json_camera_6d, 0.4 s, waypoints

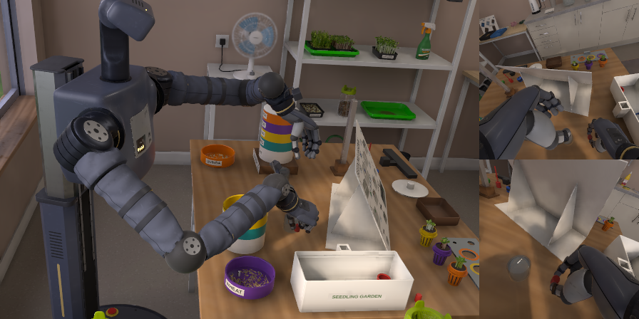R 172 195 1468, -12 68 72, 99 1 15, 3, tips 15 33 124, 17 58 126, 7 44 65, -10 41 58, -21 41 52. L 187 -15 1437, 0 99 11, -89 5 -45, 33, tips 15 -23 124, 21 -71 125, 4 -71 126, -12 -71 122, -28 -74 109. Base. Camera 885, 8 -89 -44
{"right": {"position": [0.172, 0.195, 1.468], "rotation": [-0.095, -0.733, 0.673, 0.988, 0.012, 0.152], "gripper": 0.003, "thumb": [0.015, 0.033, 0.124], "index": [0.017, 0.058, 0.126], "middle": [0.007, 0.044, 0.065], "ring": [-0.010, 0.041, 0.058], "little": [-0.021, 0.041, 0.052]}, "left": {"position": [0.187, -0.015, 1.437], "rotation": [0.455, 0.096, -0.885, -0.891, 0.052, -0.452], "gripper": 0.033, "thumb": [0.015, -0.023, 0.124], "index": [0.021, -0.071, 0.125], "middle": [0.004, -0.071, 0.126], "ring": [-0.012, -0.071, 0.122], "little": [-0.028, -0.074, 0.109]}, "base": [0.000, 0.000, 0.000]}

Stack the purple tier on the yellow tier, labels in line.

{"right": {"position": [0.192, 0.155, 1.392], "rotation": [0.098, -0.722, 0.685, 0.994, 0.109, -0.026], "gripper": 0.000, "thumb": [0.017, 0.044, 0.121], "index": [0.018, 0.045, 0.121], "middle": [0.007, 0.044, 0.063], "ring": [-0.010, 0.043, 0.056], "little": [-0.021, 0.041, 0.052]}, "left": {"position": [0.187, -0.015, 1.436], "rotation": [0.455, 0.097, -0.885, -0.891, 0.053, -0.452], "gripper": 0.033, "thumb": [0.015, -0.023, 0.124], "index": [0.021, -0.071, 0.125], "middle": [0.003, -0.070, 0.125], "ring": [-0.012, -0.072, 0.122], "little": [-0.028, -0.074, 0.109]}, "base": [0.000, 0.000, 0.001]}
